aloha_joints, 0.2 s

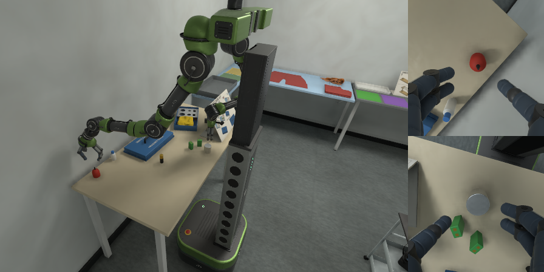R joints -57 -42 124 -32 -106 -55, 167 -193 140, 0 0 -100, -34 94 0, 65, tips 0 -42 145, 12 41 146, -12 40 147. L joints 12 25 62 -17 -50 -154, 661 373 151, 0 0 -100, 85 53 0, 57, tips 0 38 145, 12 -37 147, -12 -37 147. Torso joints 813. Base. Camera -309 1025 1014, 33 -76 -56, -90 -43 6
[0.217, 0.435, 1.084, -0.290, -0.871, -2.685, 0.45, 0.000, 0.038, 0.145, 0.012, -0.037, 0.147, -0.012, -0.037, 0.147, -0.995, -0.728, 2.156, -0.562, -1.848, -0.963, 0.52, 0.000, -0.042, 0.145, 0.012, 0.041, 0.146, -0.012, 0.040, 0.147, 0.813, 0.000, 0.000, 0.000]

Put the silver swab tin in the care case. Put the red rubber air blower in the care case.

[0.216, 0.434, 1.092, -0.288, -0.878, -2.687, 0.46, 0.000, 0.038, 0.145, 0.012, -0.037, 0.147, -0.012, -0.037, 0.147, -0.996, -0.729, 2.163, -0.564, -1.853, -0.965, 0.52, 0.000, -0.042, 0.145, 0.012, 0.041, 0.146, -0.012, 0.040, 0.147, 0.790, 0.000, 0.000, 0.000]
